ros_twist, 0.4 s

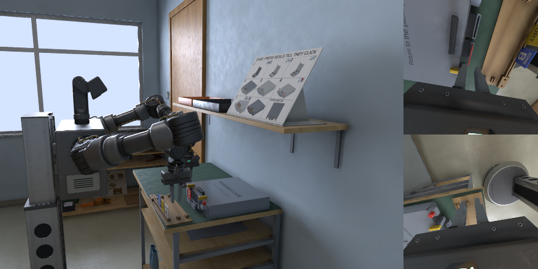R 394 -245 912, 0 0 -100, -100 -2 0, 20. L 523 -7 900, 0 0 -100, -100 0 0, 18. Base. Camera 70 -1346 1381, 36 92 -17, 93 -37 1

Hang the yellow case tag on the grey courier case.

right_twist: {linear: {x: -0.007, y: 0.052, z: -0.007}, angular: {x: 0.00, y: 0.00, z: 0.00}}
right_gripper: {position: 0.020}
left_twist: {linear: {x: -0.031, y: 0.129, z: 0.038}, angular: {x: 0.00, y: -0.01, z: 0.02}}
left_gripper: {position: 0.018}
cmd_vel: {linear: {x: 0.000, y: 0.000}, angular: {z: 0.000}}
